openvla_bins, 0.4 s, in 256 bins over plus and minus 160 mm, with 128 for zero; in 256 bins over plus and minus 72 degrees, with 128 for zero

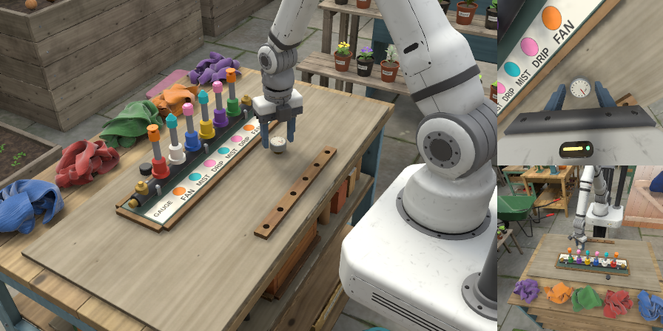R 72 -65 1241, 4 80 60, 93 -25 27, 56. Base. Camera 752, -4 -80 -61

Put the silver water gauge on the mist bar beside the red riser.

128 132 131 128 128 128 131 128 128 128
